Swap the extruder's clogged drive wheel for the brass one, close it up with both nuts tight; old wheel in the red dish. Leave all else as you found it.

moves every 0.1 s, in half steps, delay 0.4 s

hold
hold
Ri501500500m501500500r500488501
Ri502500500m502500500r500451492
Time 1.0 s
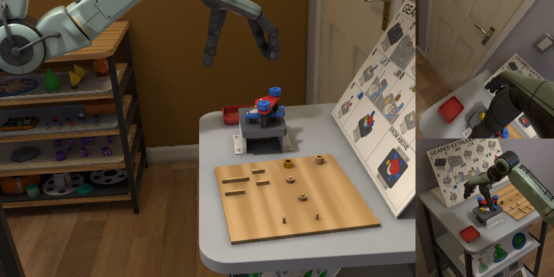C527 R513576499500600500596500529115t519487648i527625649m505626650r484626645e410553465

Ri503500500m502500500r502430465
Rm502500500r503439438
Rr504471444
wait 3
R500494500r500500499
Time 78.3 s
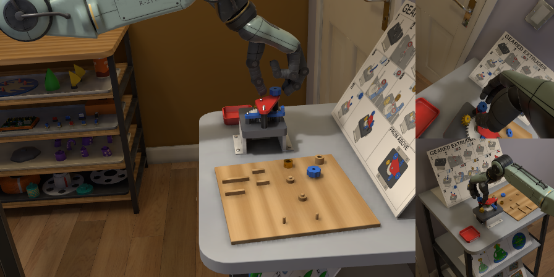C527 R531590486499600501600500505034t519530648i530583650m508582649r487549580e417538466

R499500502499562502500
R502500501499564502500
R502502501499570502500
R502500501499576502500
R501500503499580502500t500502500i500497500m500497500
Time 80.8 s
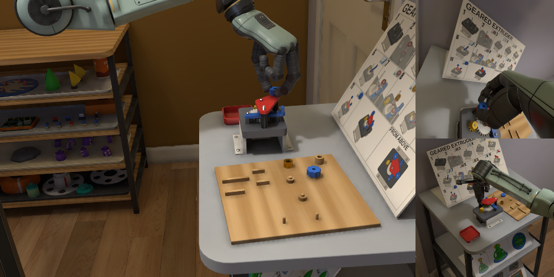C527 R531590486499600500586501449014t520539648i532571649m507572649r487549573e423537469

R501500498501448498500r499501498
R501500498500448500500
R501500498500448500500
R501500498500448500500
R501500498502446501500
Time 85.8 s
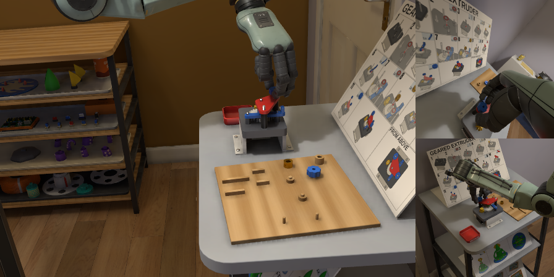C527 R532590486501600500526500403031t519531648i531580650m508581649r487548579e440532478

R499500502500498500500t500503500i500497500m500496500
R501502503500470500500t500499500i499500499m500496500
R501502503502434501500t500503500i499496499m500499500
R499500502500418500500t502517495i498489496m499492496r500500498
R500500500501416498500t503531489i497482494m499486493r500500496
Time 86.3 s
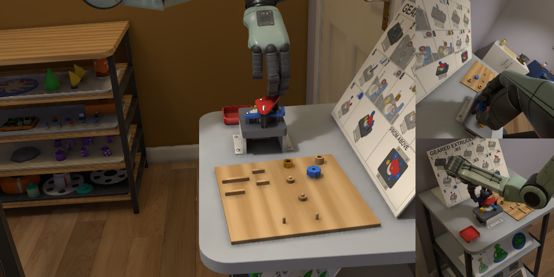C527 R531590485500600500502500400020t520534648i531574650m509575649r487548579e448529482

R500500500501418498500t504535486i497480493m499483492
R500500500501424498500i497480493r500500496
R498500499501432498500r500500497
R498500499501436498500t504534486r500500497
R500500500501440498500r500501497
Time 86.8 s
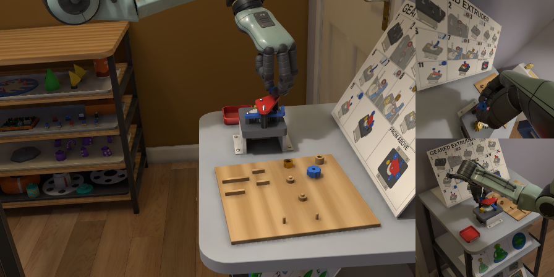C527 R532590486499600500555501417016t520537648i531572650m508573649r487549578e433535475

R500500500501444498500
R500500500501446498500r500501497
R500500500500448500500
R500500500500448500500r500501497
R500500500500448500500
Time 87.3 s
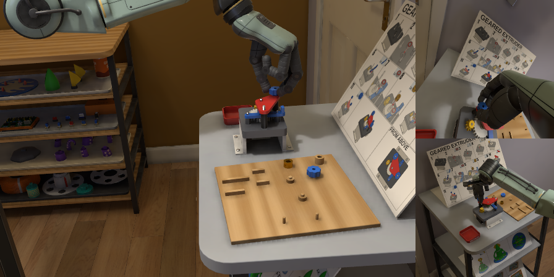C527 R531590485499600500593500463015t520538648i532571650m509572649r487549573e419538467

R500500500500448500500
R500500500502446501500r500501499
R498500499502444501500
R498500499500444500500
R500500500500442500500
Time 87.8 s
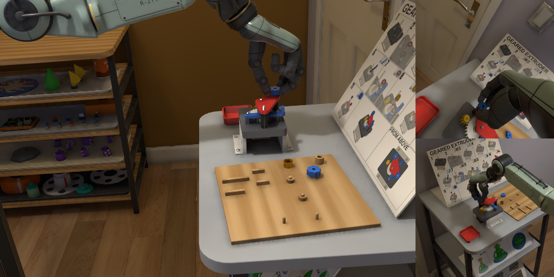C527 R532590485500600499598500519014t520538648i532571650m509572649r487550568e417538465

R500500500500438500500
R500500500499432502500
R500500500499428502500
R500500500499422502500
R501500498499416502500
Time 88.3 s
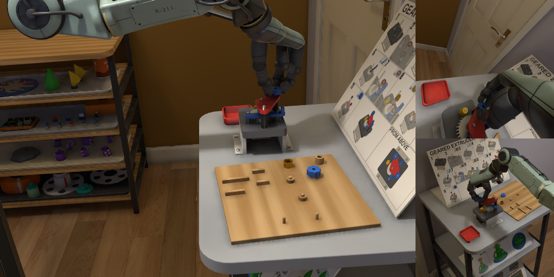C527 R532590485500600500574500567014t520538648i532571650m509572649r487551567e426537464

R501500498499412502500
R500500500499410502500i495481492
R500500500499418502500t502518495i497490497m499492497
R500500500499436502500t500501500i501500500m500499500
R501500498499458502500t500499500i501500500m500501500
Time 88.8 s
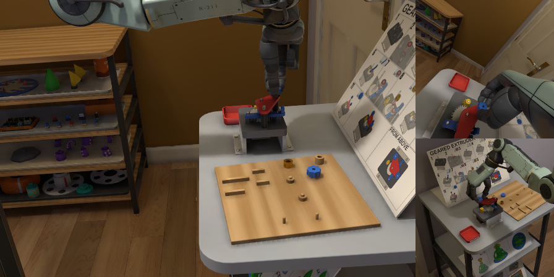C527 R532590485501600500511500599014t520538648i532571650m509572649r487551567e447531461

Ri500501500
R500500500500518500500t500500499m500501499
R500500500498556499500t500500499i500501500
R498500499498580499500t500496500i500505499m500505500r500500501
R498500499501588498500t500492500i500511498m500509500r500498506
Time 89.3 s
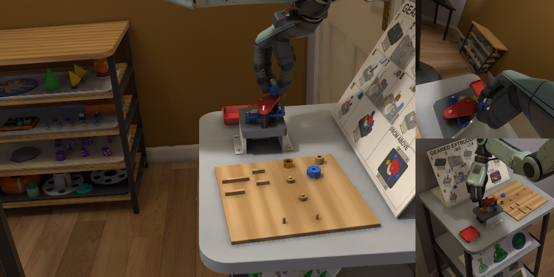C527 R532590485500600500447500585018t520536649i533572651m508574650r487551567e468520463

R498500499501590498500t500493501i499511499m500509500
R500500500500586500500t500497500i499506500m500504500r500499506
R500502500501582498500i499500501r500499506
R499502502501578498500t500501500r500499506
R497500501499572497500
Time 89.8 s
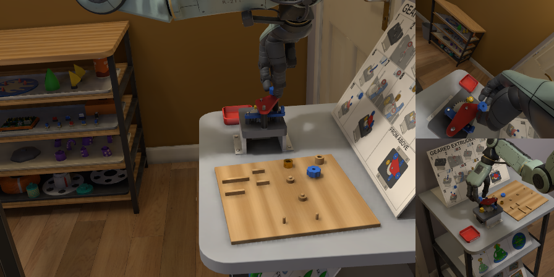C527 R532590485500600500496500600027t520532648i532578650m508579649r487551569e453529461

R500500500499566497500
R499500502499560497500r500500501
R500500500498558499500
R500500500498556499500
R499500502499552497500
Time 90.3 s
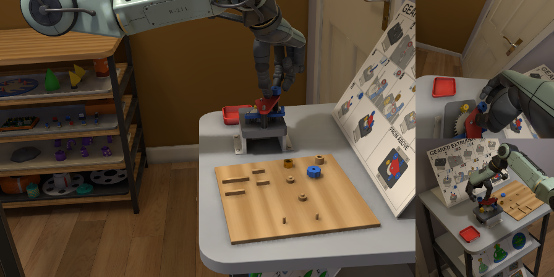C527 R531590485499600500562500578035t520529648i531583650m508583649r487548578e429536464

R501500503499550497500
R499500502500550500500
R502498501500552500500
R502500501498552499500
R499502502498552499500
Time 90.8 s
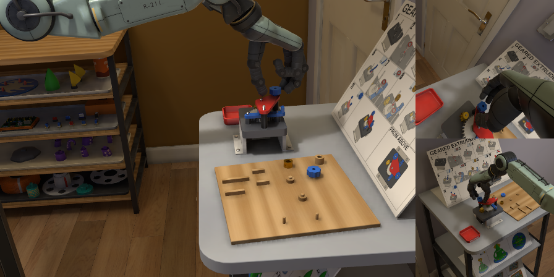C527 R531590485500600500596500528035t520529648i531583650m508583649r487548580e418538465

R499500502500552500500
R502500501500556500500
R502500501499560502500
R500500500499564502500
R502500501499570502500
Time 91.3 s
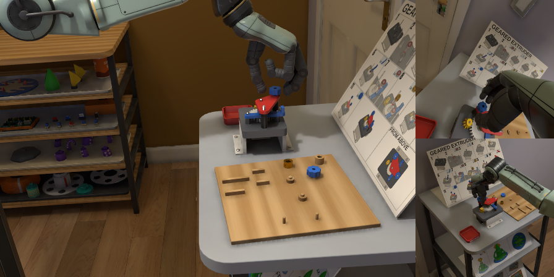C527 R531590485500600500598500478035t520529648i531583650m508583649r487548580e417538467

R501500503499574502500
R501500503499578502500t500502501i500497500m500498501
R500502500499582502500t500504501i500494500m500496501
R502500501499582502500t500505500m500495500
R500498500500558504500t500506500i500494500m500494500
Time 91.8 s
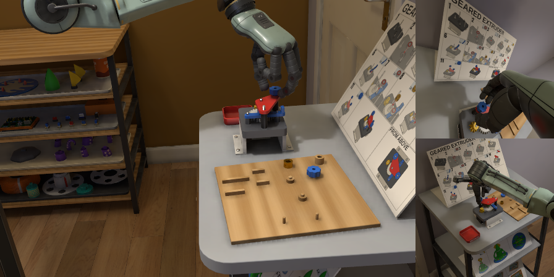C527 R531590485501600501568500426035t520529648i531583650m508583649r487548580e428536472

R500498500500524504500t500506500i500494500m500494500
Rt500505500i500494500m500495500
Rt500500499i500494500m500494500
Rt500511497i499495498m499495498r500500499
R500502500500474500500t502525492i497489496m499490495r500500497
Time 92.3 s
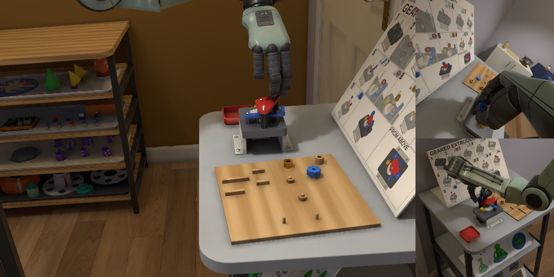C527 R532590486502600500507500400026t520533649i531577650m508579650r487548580e447530481

R499502502500436500500t504538485i496483493m499485492r500500496
R497500501500418500500t504538484i497483493m499484492
R496500498501416498500i497481493m499483492r500500497
R499500497501418498500r500500497
R499500497500424500500i496481492r500500497
